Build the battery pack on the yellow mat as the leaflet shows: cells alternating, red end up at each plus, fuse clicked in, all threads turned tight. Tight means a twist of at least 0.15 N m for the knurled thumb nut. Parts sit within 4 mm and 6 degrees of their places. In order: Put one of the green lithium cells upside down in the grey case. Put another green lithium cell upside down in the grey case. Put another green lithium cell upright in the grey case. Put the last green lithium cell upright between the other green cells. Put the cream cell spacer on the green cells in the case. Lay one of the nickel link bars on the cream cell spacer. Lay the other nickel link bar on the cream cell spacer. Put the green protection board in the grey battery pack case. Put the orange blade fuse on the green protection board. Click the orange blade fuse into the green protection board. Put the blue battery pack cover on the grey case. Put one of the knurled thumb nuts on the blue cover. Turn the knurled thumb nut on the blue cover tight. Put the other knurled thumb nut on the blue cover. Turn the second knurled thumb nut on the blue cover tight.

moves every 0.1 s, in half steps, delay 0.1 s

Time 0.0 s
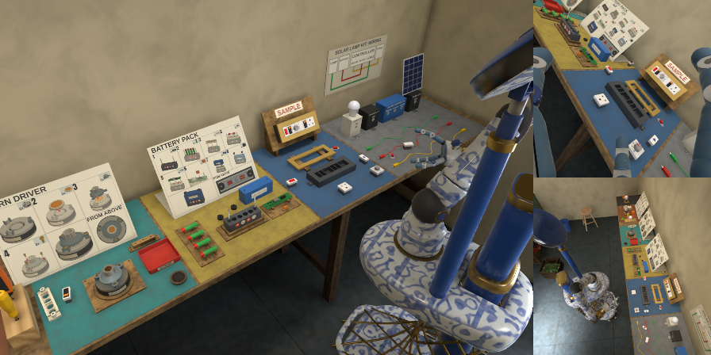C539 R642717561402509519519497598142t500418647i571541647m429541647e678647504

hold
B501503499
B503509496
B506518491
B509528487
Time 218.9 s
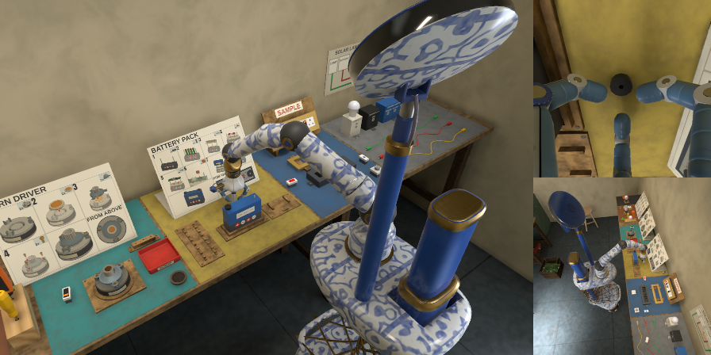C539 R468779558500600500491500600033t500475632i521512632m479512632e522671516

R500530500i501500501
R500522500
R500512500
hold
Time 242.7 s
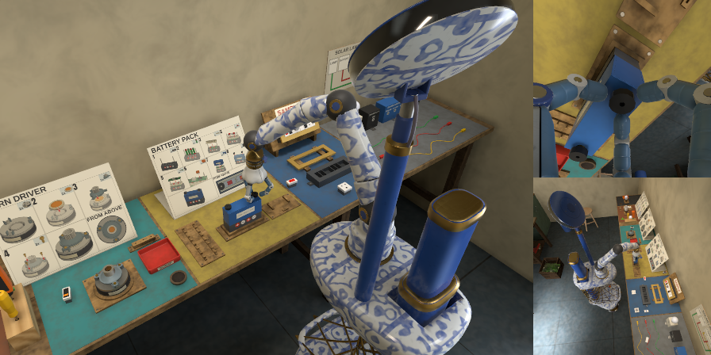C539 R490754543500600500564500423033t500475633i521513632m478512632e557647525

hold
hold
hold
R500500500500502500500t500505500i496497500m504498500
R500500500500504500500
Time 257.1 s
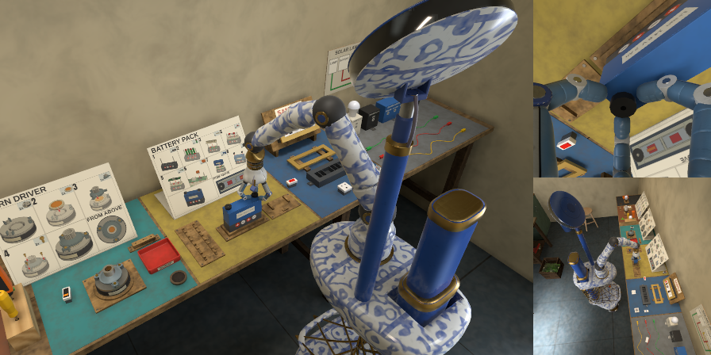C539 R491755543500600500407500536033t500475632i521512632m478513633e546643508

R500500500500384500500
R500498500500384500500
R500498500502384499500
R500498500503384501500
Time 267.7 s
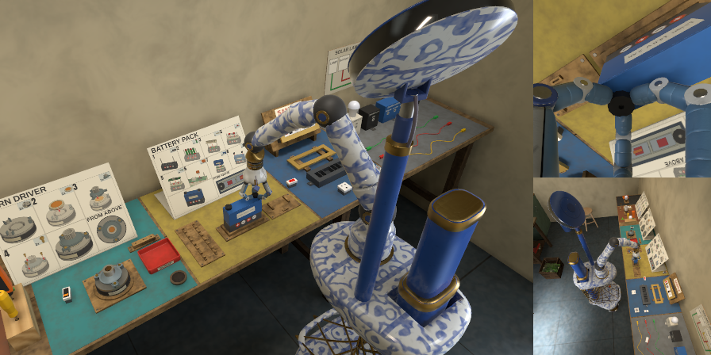C539 R490755543500600499420501561020t500481632i516509632m485510631e544643506

R502502499500612500500i493498496
R502502499498614501500
R502502499498612501500
R502502499498614501500
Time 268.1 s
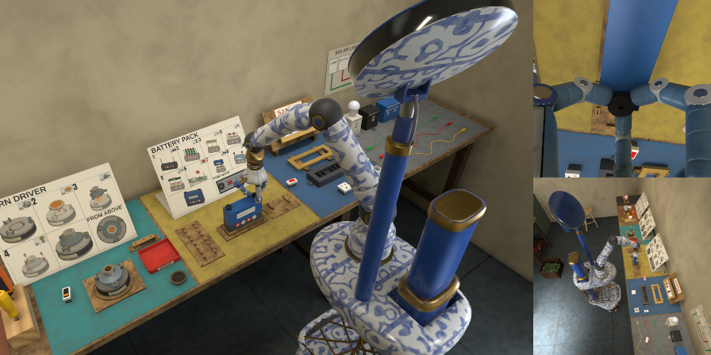C539 R491755543500600500493500600020t500481632i515509632m485510631e541643501

R502502499498612501500
R502502499499612498500
R502502499499614498500
R500502500500614500500e477508470
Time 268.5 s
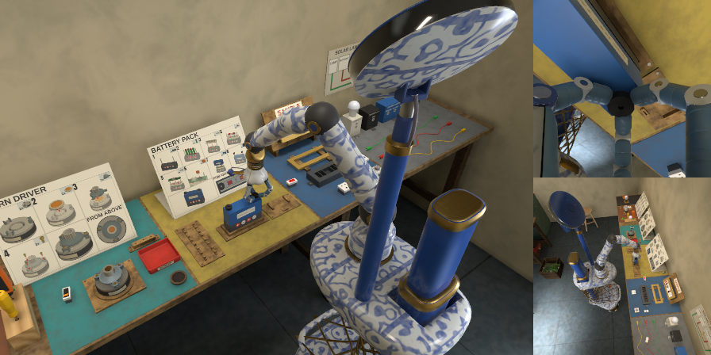C539 R491755543500600500570500571020t500481632i515509632m485510631e538644496

R500504500500612500500
R501504497498602501500
R502502499498584501500
R502502499499560498500
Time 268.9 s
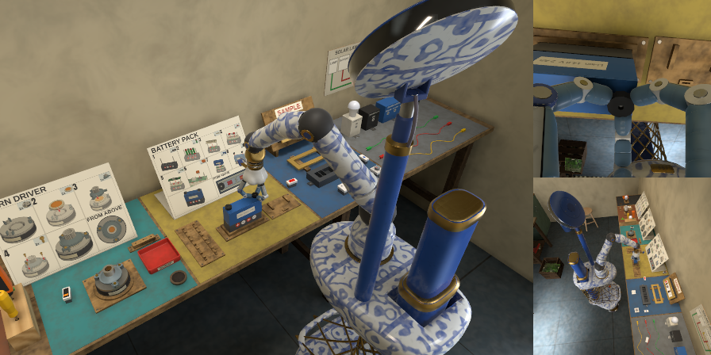C539 R491755543499600500600501500020t500480632i515509631m485510631e534646491

R500502500499528498500
hold
R502502499500500500500i494498497m505497498
R501502497
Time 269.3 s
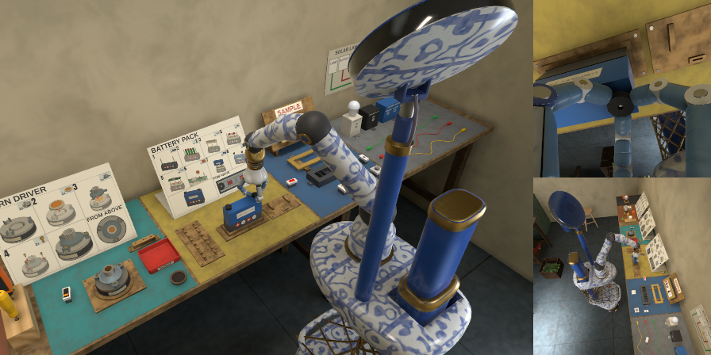C539 R491755543500600499598500481020t500480632i515509631m485510631e533646490

R501502497500494500500t500503499i496499499m503498499
R500502500500484500500t500501500i499500500m500499500
R500502500502458499500t500499500i501500500m499500500
R500502500502420499500t500498500i502501500m499501500
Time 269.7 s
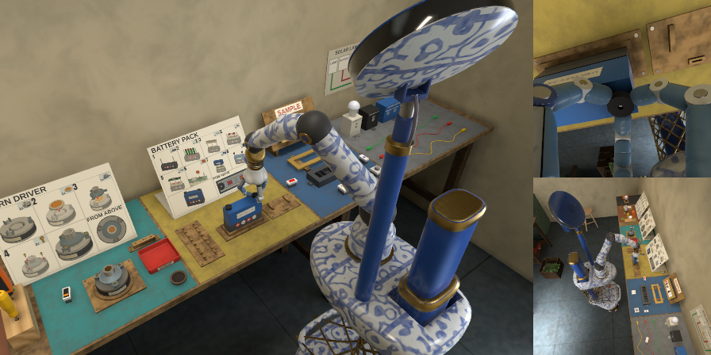C539 R491755543500600500599500489021t500480632i515510632m484510632e533646491

R502502499502392499500t500497500m498502500
R500500500500384500500t500497500i502501500
R499498498500384500500t500496500i503501500m497502500
R498498501501382502500t500498500i503501500
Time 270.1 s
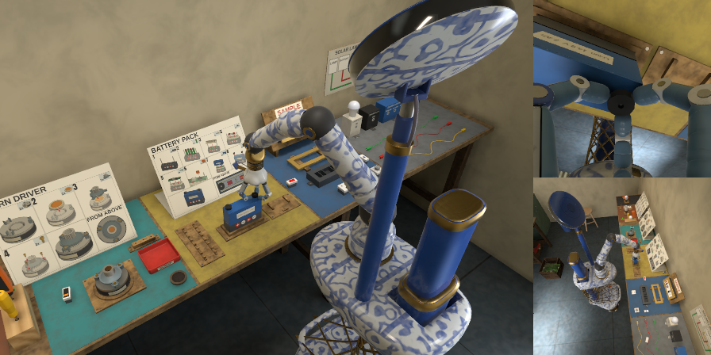C539 R491755543501600500578500562027t500476632i517511632m483511632e537644496

R500498500501382502500i503500500
R500498500502384499500i502500500
R500500500502384499500m498500500
R498500501500384500500m498500501
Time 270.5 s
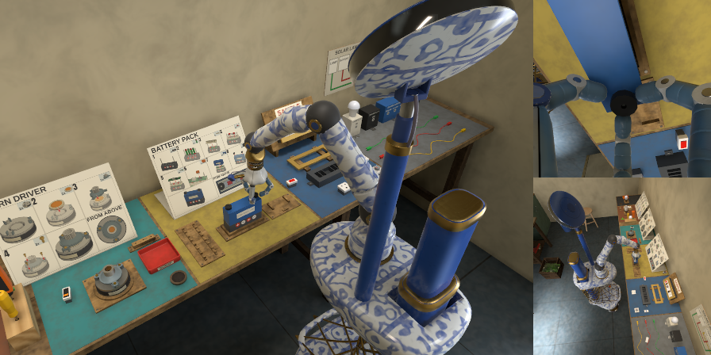C539 R491755543500600500513500599031t500475632i520512632m481512632e540643500

R500498500500384500500t500500501
R500498500503382501500
R500498500503384501500i501501500
R500500500502384499500
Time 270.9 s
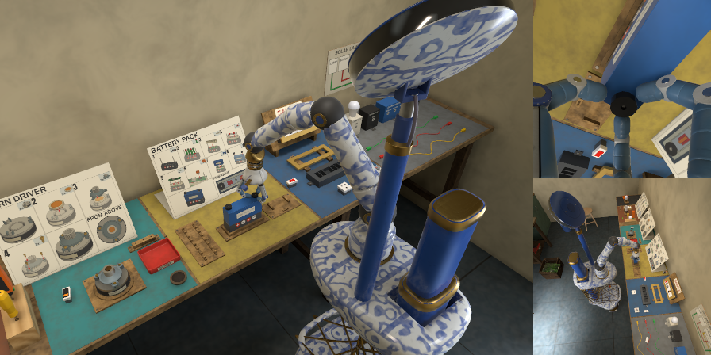C539 R491755543500600500424500565033t500475633i521512632m479512632e545643506

R500500500502384499500
R500500500500386500500
R500498500500384500500
R501498502502382499500
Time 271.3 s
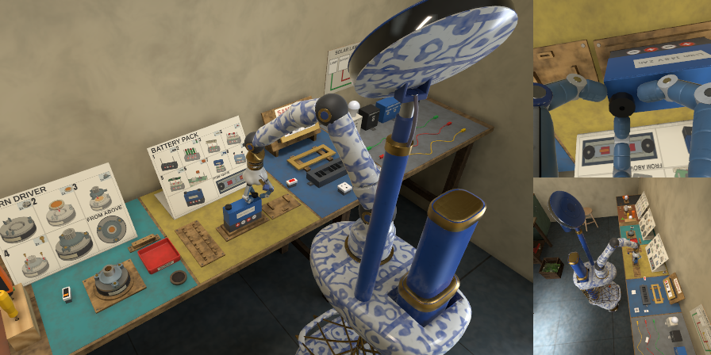C539 R491755543500600500400500495034t500475633i522513632m479512632e548643510

R500498500502384499500
R500500500502384499500
R500500500502384499500
R500500500503384501500
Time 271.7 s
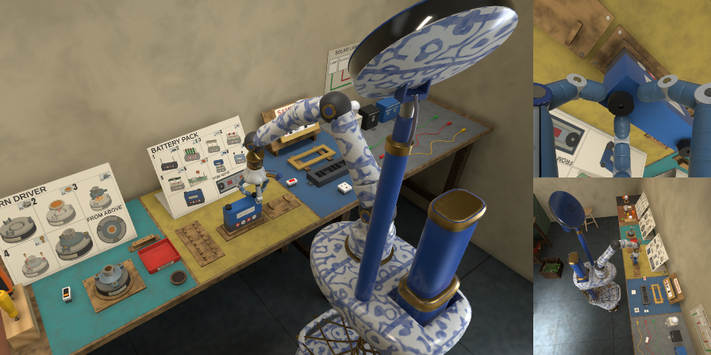C539 R491755543500600500440500420034t500475633i522513632m479512632e551644516

R500498500503384501500
R500498500502384499500
R500500500502392499500e512510521
R500500500500412500500
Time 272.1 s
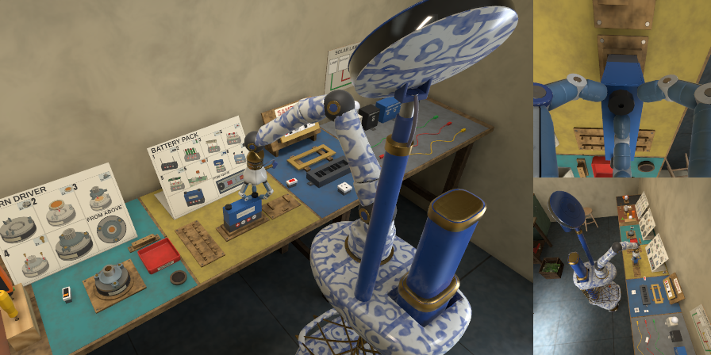C539 R491755543500600500533500406034t500475633i522513632m479512632e555647523

R500498500500442500500
R500500500500474500500
R500500500
hold
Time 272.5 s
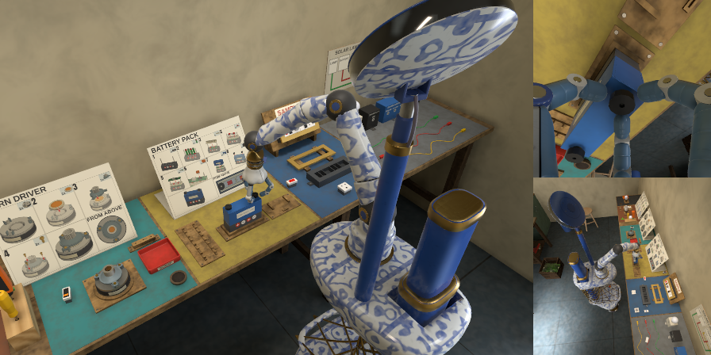C539 R491755543501600500564499423034t500475633i522513632m479512632e556648525

R500498500501500502500
hold
R500500500500500500500
Rt500506499i496498500m504498500
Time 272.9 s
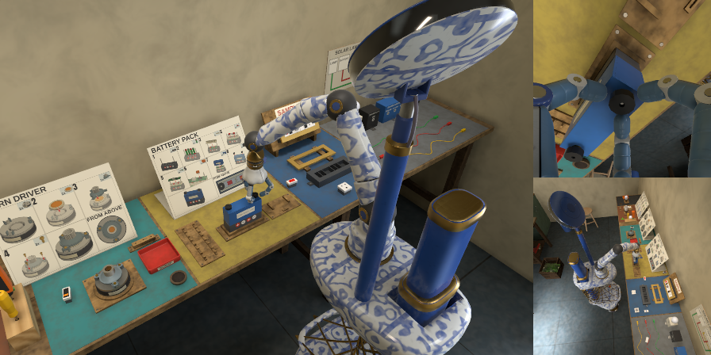C539 R491755543500600500564500423034t500475633i522513632m479512632e556647525

R500500500500504500500
R502500499500508500500t500505500m504498500
R502500499500510500500t500503500i496498500m504498500
R500500500500520500500t500498500i496498500m504498500
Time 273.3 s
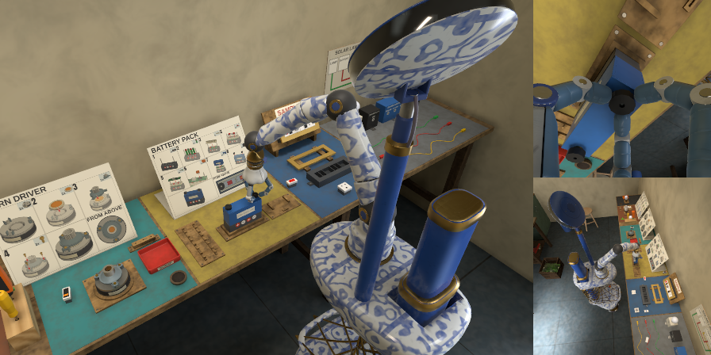C539 R491755543500600500561500421025t500480633i518511632m483510633e556647524

R500500500500536500500i496498500m499500500
R500500500498558501500t500501499i499499499m501499499
R500500500498582501500t500504498i497498497m504497497
R500500500497598499500t500506498i494497496m507495496
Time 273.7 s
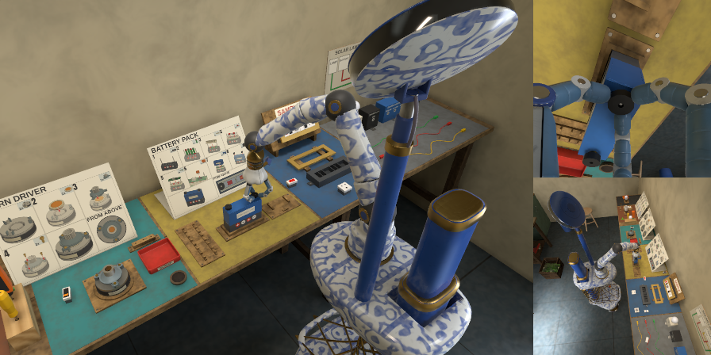C539 R491755543500600500538500408023t500479632i516509633m483510633e555646522

R500500500497606499500t500505498m507495495
R500500500498606501500
R502500499498606501500m506495496
R502500499497606499500
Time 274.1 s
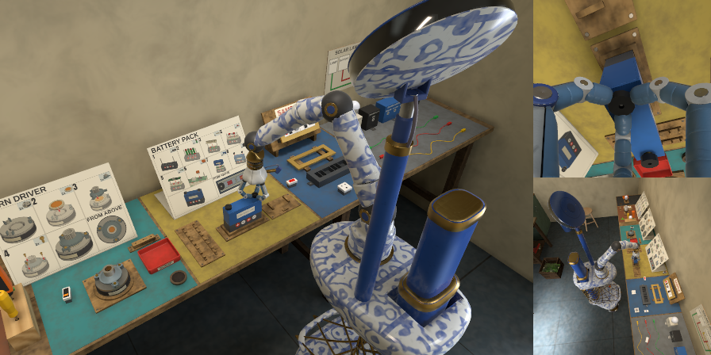C539 R491755543500600500455500411021t500481632i516508632m485510632e551644516

R502500499497606499500
R502500499497606499500
R502500499500606500500
R503500501500606500500i493500497m504492496
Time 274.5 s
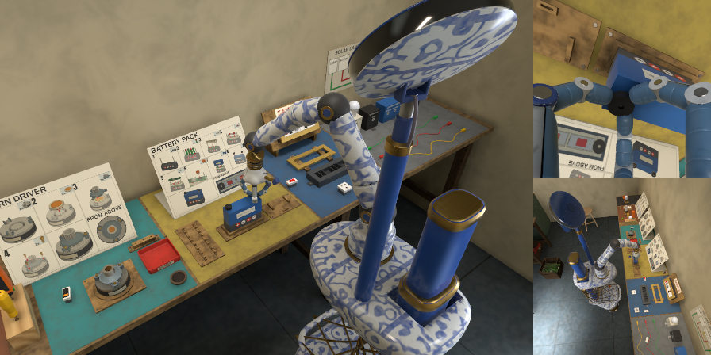C539 R491755543500600500405500470021t500481632i516507631m486512632e548643511

R502502499498606501500
R502502499498598501500
R502500499498584501500
R502500499498558501500i492502497m503490496
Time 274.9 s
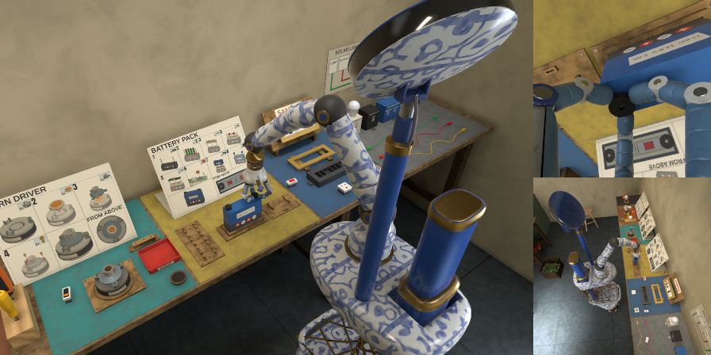C539 R490755543500600500410500543020t500481632i516506631m486513632e545643507

R503500501500528500500
hold
R500500500
Rt500504497m501489496
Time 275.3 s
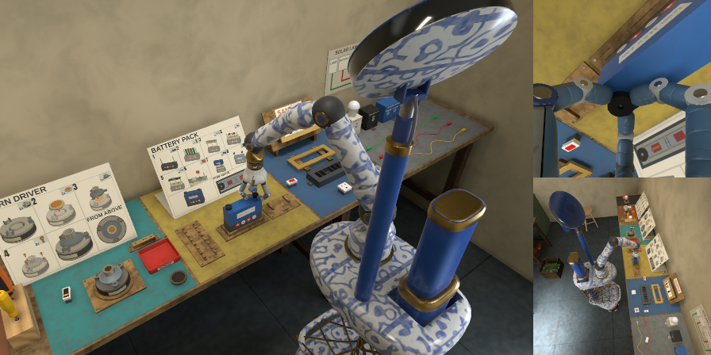C539 R490755543500600500420500559020t500481632i515509631m487512631e545643506

hold
hold
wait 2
R502498499t500510494i489496493m507486492
R502496499498504501500t500517489i481491485m516482484
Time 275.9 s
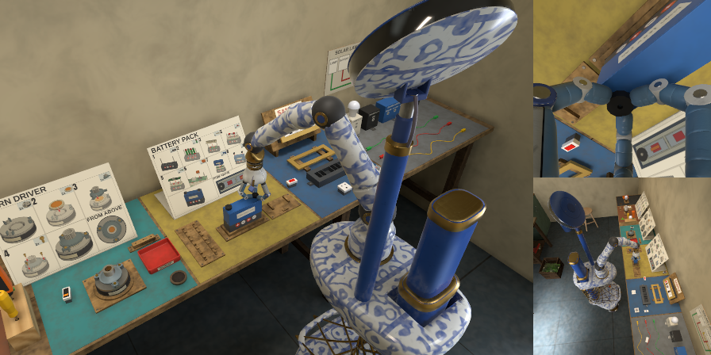C539 R490755543500600500419500559020t500481631i514509631m484508631e545643506

R502496499498514501500t500519487i477488480m522484479
R500496500500524500500
R500496500500530500500m522485480
R500496500500532500500
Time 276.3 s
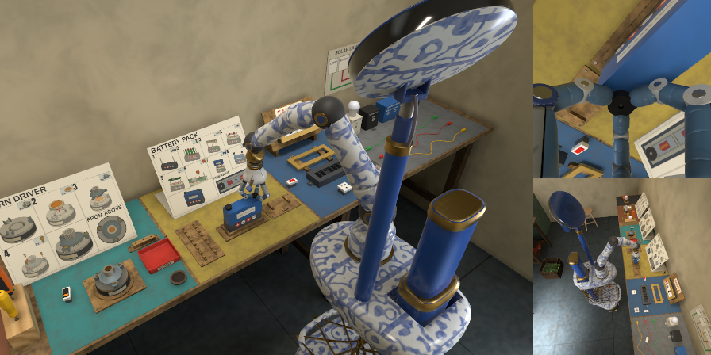C539 R490755543500600500429500571018t500482631i514508631m485507631e544643505

R503496501500532500500m521485481
R502498499500530500500
R500498500500520500500
hold
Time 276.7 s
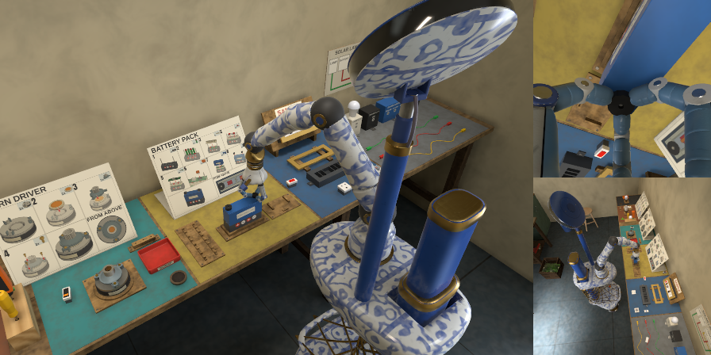C539 R491755543500600500444500583018t500482631i515508631m486508631e543643504

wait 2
Rt500519486
R502496499
hold
R499496498
hold
R500496500
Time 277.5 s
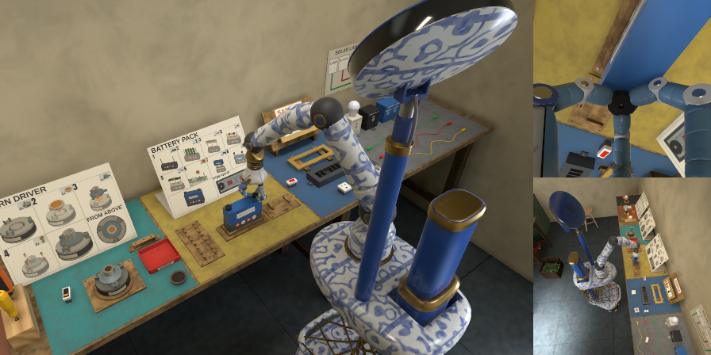C539 R490755543500600500444500583018t500482631i515508631m486508631e543643504

hold
R502496499500504500500
R502496499498518501500
R500498500498532501500m521485482
R500498500500538500500
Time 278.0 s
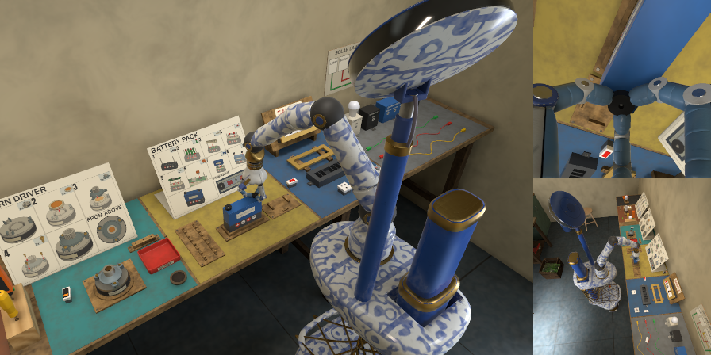C539 R490755543500600499452501588018t500482631i515508631m486508631e543643504

R502498499500536500500
R502498499500524500500
hold
hold
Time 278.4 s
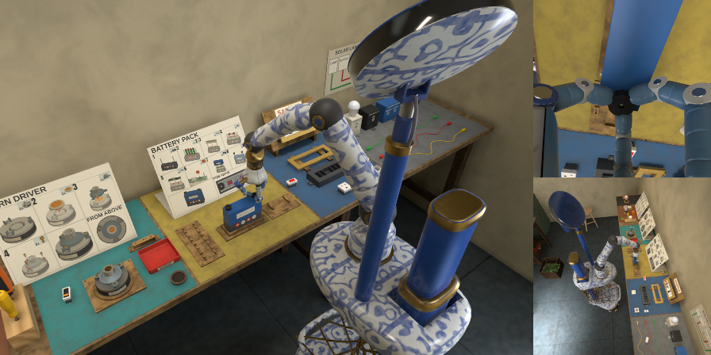C539 R491755543500600500470500595018t500482631i516507631m487509631e542643503

Rt500515489i480492486m516488487
Rt500505497i492497497m506495497
Rt500499500i499500500m500499500
Rt500499500i500500499m499500500
R499498498t500498499i500500499m499500499
Rt500498499i501501499m499500499
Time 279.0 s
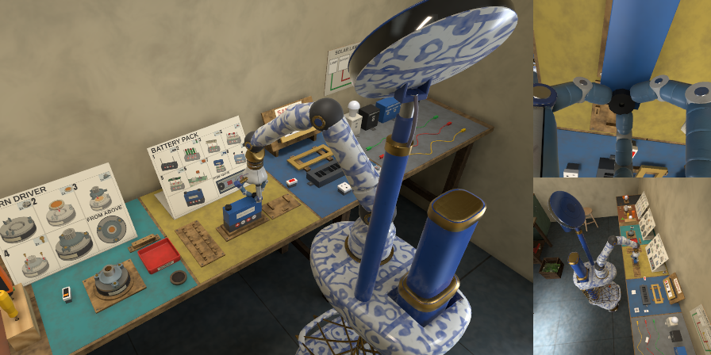C539 R491755543500600500470500596022t500480632i518507632m486511632e543643503

Rt500495500i503503500m495502499
Ri504504500m493501499
Rm493501500
Rm496500501
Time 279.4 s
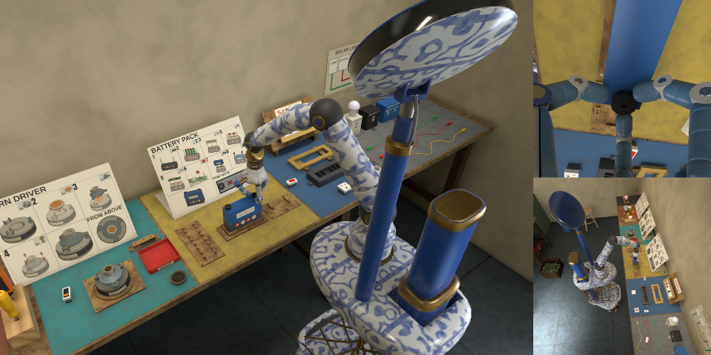C539 R490754542500600500471500596032t500475632i521511632m480513631e543643502

Rt500500501i500501501m499500501
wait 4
R501502502
hold
hold
